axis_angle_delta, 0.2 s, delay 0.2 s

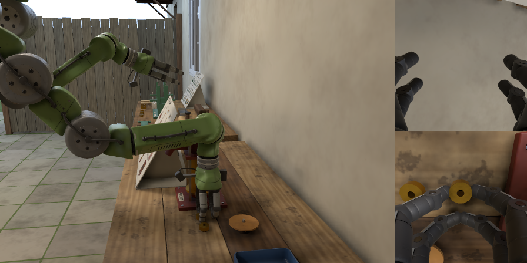R 586 -153 15, 0 0 -100, 14 99 0, 19, tips 18 -18 146, 18 17 146, -18 4 142, -18 -6 143. L 565 218 377, 89 19 -41, -21 98 0, 102, tips 18 59 146, 18 -59 146, -18 -59 146, -18 59 146. Base. Camera 323 -951 482, 27 93 -25, 96 -28 0

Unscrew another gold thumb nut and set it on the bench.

right position: 0.0 0.0 0.0; rotation: -0.01 0.06 1.00 1.0; gripper: 2.4; thumb: 0.0 -0.3 0.0; index: 0.0 0.3 0.0; middle: 0.0 0.3 0.0; ring: 0.0 -0.4 0.0
left position: 0.0 0.0 0.0; rotation: -0.58 0.81 -0.06 0.1; gripper: 10.2; thumb: 0.0 -0.1 0.0; index: 0.0 0.0 0.0; middle: 0.0 0.0 0.0; ring: 0.0 0.0 0.0
base: 0.0 0.0 0.0
